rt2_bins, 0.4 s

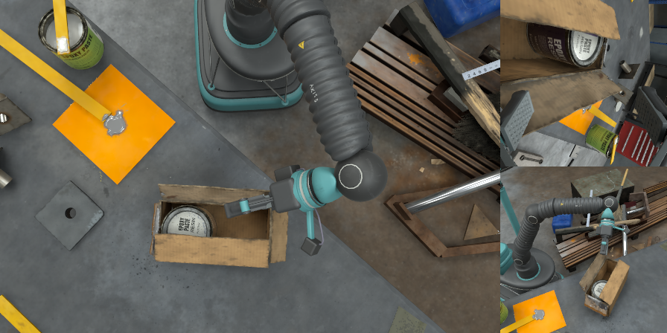R 647 -46 203, 15 -77 -61, 11 -60 79, 96. Camera 659 -36 990, -11 0 -99, 6 100 0

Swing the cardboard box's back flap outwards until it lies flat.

0 102 129 109 128 128 128 0
